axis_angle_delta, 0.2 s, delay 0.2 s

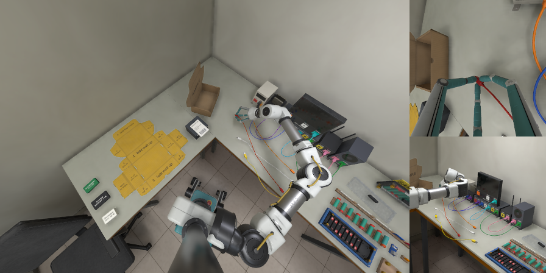R 734 16 53, 20 54 -82, -43 -70 -57, 9, tips 0 -10 199, 10 6 200, -10 5 200. Base. Camera 164 17 930, 34 16 -93, 42 -91 -1

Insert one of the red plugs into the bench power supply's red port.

position: 2.7 -0.6 0.0; rotation: -0.31 0.09 -0.95 20.4; gripper: 0.0; thumb: 0.0 0.0 0.0; index: -1.1 -0.2 -0.4; middle: 1.1 -0.1 -0.3
base: 0.0 0.0 0.0
